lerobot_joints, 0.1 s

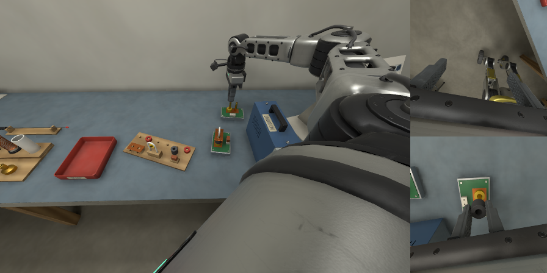R joints 88 75 -97 73 -88 81 -53, 432 -532 103, 0 0 -100, 78 -63 0, 25. L joints -9 123 27 121 126 -86 41, 324 291 314, 0 0 -100, 0 -100 0, 110. Torso joints 472. Base. Head -43 49. Camera 97 -54 482, 48 -45 -75, -69 -73 0
{"right_j1.pos": 87.6, "right_j2.pos": 74.5, "right_j3.pos": -97.4, "right_j4.pos": 72.8, "right_j5.pos": -87.6, "right_j6.pos": 80.6, "right_j7.pos": -52.8, "right_grip.pos": 23, "left_j1.pos": -9.0, "left_j2.pos": 123.3, "left_j3.pos": 27.5, "left_j4.pos": 121.1, "left_j5.pos": 126.2, "left_j6.pos": -85.8, "left_j7.pos": 40.6, "left_grip.pos": 100, "t1.pos": 471.6, "forward.pos": 0.0, "left.pos": 0.0, "turn_left.pos": 0.0, "pan.pos": -43.4, "tilt.pos": 48.9}

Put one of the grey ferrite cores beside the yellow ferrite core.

{"right_j1.pos": 87.0, "right_j2.pos": 74.6, "right_j3.pos": -97.6, "right_j4.pos": 72.5, "right_j5.pos": -87.6, "right_j6.pos": 79.8, "right_j7.pos": -53.2, "right_grip.pos": 16, "left_j1.pos": -9.0, "left_j2.pos": 123.3, "left_j3.pos": 27.4, "left_j4.pos": 121.1, "left_j5.pos": 126.2, "left_j6.pos": -85.8, "left_j7.pos": 40.6, "left_grip.pos": 100, "t1.pos": 471.7, "forward.pos": 0.0, "left.pos": 0.1, "turn_left.pos": 0.0, "pan.pos": -43.3, "tilt.pos": 48.9}
